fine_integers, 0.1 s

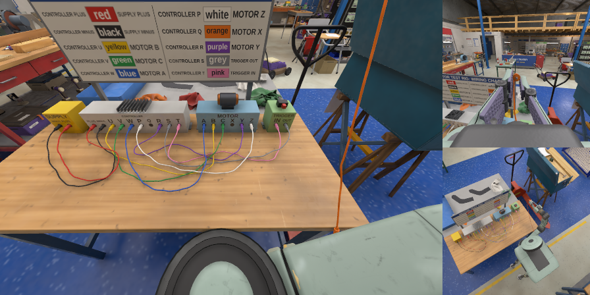R 554 -240 693, 99 16 0, 16 -99 0, 11. Base. Head 0 46. Camera 236 0 477, 69 0 -72, 0 -100 0
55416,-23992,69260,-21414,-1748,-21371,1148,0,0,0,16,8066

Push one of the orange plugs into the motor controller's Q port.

57247,-21290,70681,-20583,-2489,-21293,0,-17,1,-4,45,8055
